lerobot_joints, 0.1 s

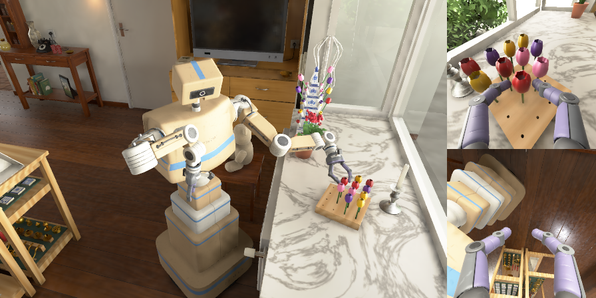R joints 123 31 -88 135 -84 38 -112, 245 -207 236, -15 -5 -99, 62 -78 -5, 36, tips 0 -27 146, 0 26 147. L joints 66 -1 81 73 7 -98 -12, 590 450 143, 78 -43 -46, -48 -87 0, 36, tips 0 27 145, 0 -26 146. Torso joints 375. Base. Camera 1056 -715 1110, -63 54 -56, 66 75 -2
{"right_j1.pos": 123.1, "right_j2.pos": 30.5, "right_j3.pos": -88.0, "right_j4.pos": 135.4, "right_j5.pos": -83.7, "right_j6.pos": 38.3, "right_j7.pos": -111.7, "right_grip.pos": 29, "right_thumb_x.pos": 0.0, "right_thumb_y.pos": -26.5, "right_thumb_z.pos": 146.4, "right_index_x.pos": 0.0, "right_index_y.pos": 26.1, "right_index_z.pos": 146.6, "left_j1.pos": 66.3, "left_j2.pos": -0.7, "left_j3.pos": 81.1, "left_j4.pos": 73.3, "left_j5.pos": 7.4, "left_j6.pos": -98.1, "left_j7.pos": -12.5, "left_grip.pos": 29, "left_thumb_x.pos": 0.0, "left_thumb_y.pos": 26.7, "left_thumb_z.pos": 145.4, "left_index_x.pos": 0.0, "left_index_y.pos": -25.9, "left_index_z.pos": 146.4, "t1.pos": 375.3, "forward.pos": 0.0, "left.pos": 0.0, "turn_left.pos": 0.0}

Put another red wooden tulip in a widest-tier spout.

{"right_j1.pos": 123.1, "right_j2.pos": 30.5, "right_j3.pos": -88.0, "right_j4.pos": 135.4, "right_j5.pos": -83.7, "right_j6.pos": 38.3, "right_j7.pos": -111.7, "right_grip.pos": 28, "right_thumb_x.pos": 0.0, "right_thumb_y.pos": -27.0, "right_thumb_z.pos": 146.3, "right_index_x.pos": 0.0, "right_index_y.pos": 26.0, "right_index_z.pos": 146.7, "left_j1.pos": 66.4, "left_j2.pos": -0.7, "left_j3.pos": 81.1, "left_j4.pos": 73.3, "left_j5.pos": 7.4, "left_j6.pos": -98.2, "left_j7.pos": -12.5, "left_grip.pos": 21, "left_thumb_x.pos": 0.0, "left_thumb_y.pos": 22.7, "left_thumb_z.pos": 145.4, "left_index_x.pos": 0.0, "left_index_y.pos": -20.9, "left_index_z.pos": 146.4, "t1.pos": 375.3, "forward.pos": 0.0, "left.pos": 0.0, "turn_left.pos": 0.0}
